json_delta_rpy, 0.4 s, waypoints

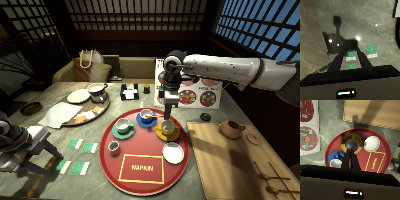R 490 -88 120, -1 -1 -100, -100 7 1, 6. L 324 392 34, 1 0 -100, 100 -7 1, 55. Base. Camera 154 -2 515, 75 -1 -66, -2 -100 0

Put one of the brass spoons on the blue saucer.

{"right": {"position": {"x": 22.6, "y": 50.8, "z": -61.5}, "rotation": {"roll": 0.5, "pitch": -0.4, "yaw": 0.2}, "grip": 0.00}, "left": {"position": {"x": -0.2, "y": -0.2, "z": 0.0}, "rotation": {"roll": -0.1, "pitch": 0.1, "yaw": 0.0}}, "base": {"forward": 0.0, "left": 0.1, "turn_left": 0.0}}
